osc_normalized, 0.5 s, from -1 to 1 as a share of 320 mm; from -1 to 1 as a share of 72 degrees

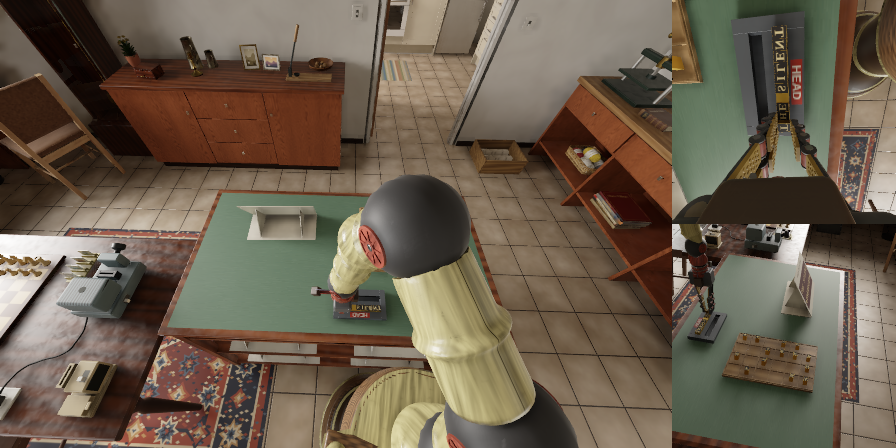R 344 260 52, 11 2 -99, -97 -19 -12, 19. Base. Camera 47 213 941, 58 14 -80, 23 -97 0

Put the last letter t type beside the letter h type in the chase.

[0.013, 0.003, -0.018, -0.019, 0.088, 0.000, 0.79, 0.000, 0.000, 0.000]
